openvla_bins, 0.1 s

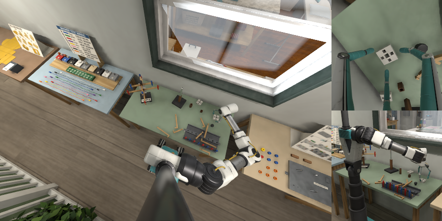R 560 69 1200, 4 29 96, -98 20 -2, 88, tips 0 -50 200, 44 25 200, -43 25 199. Base. Camera 1179, -1 -38 -92

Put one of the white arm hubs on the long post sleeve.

128 130 132 128 128 128 129 128 128 128 128 128 128 128 128 128 128 128 128
